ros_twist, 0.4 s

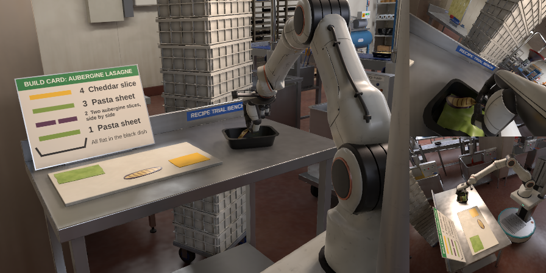R 744 -412 939, 15 -10 -98, 83 -52 18, 0, tips 24 56 154, 26 78 156, 9 64 89, -15 61 79, -31 60 72. Camera -247 625 1387, 74 -60 -31, -64 -76 -5

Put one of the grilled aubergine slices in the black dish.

twist: {linear: {x: -0.017, y: -0.021, z: -0.015}, angular: {x: 0.00, y: 0.00, z: 0.00}}
gripper: {position: 0.000}
thumb: {thumb_x: 0.000, thumb_y: 0.000, thumb_z: 0.000}
index: {index_x: 0.000, index_y: 0.000, index_z: 0.000}
middle: {middle_x: 0.000, middle_y: 0.000, middle_z: 0.000}
ring: {ring_x: 0.000, ring_y: 0.000, ring_z: 0.000}
little: {little_x: 0.000, little_y: 0.000, little_z: 0.000}
